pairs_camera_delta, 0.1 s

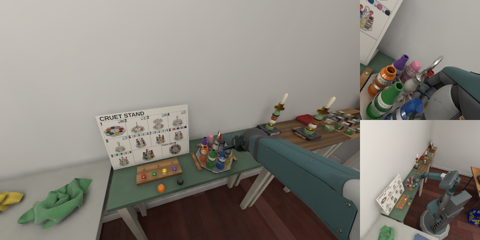R 211 156 577, -4 79 61, 9 -60 79, 25, tips 15 28 124, 24 67 125, 6 68 125. Base. Camera 571, 0 -83 -55

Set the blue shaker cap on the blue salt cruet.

position x=+0 y=+4 z=+3 grip=-15 thumb thumb_x=+2 thumb_y=+18 thumb_z=-5 index index_x=-2 index_y=-9 index_z=-3 middle middle_x=+0 middle_y=-9 middle_z=-3 | base forward=+0 left=+0 turn_left=+0.0
